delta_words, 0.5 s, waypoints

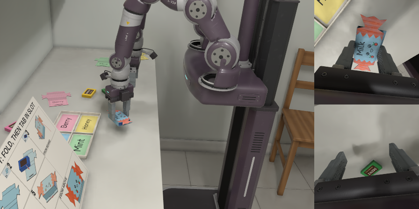R -66 629 1445, 0 100 1, -5 1 -100, 94. L -102 645 1141, 0 100 0, 81 0 58, 50. Base. Camera 712, 3 46 89, 100 -7 0

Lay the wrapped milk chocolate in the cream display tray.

R right 0 tipaway 0 L left 92 up 7 near 69 cw 24 close 3 B500500500
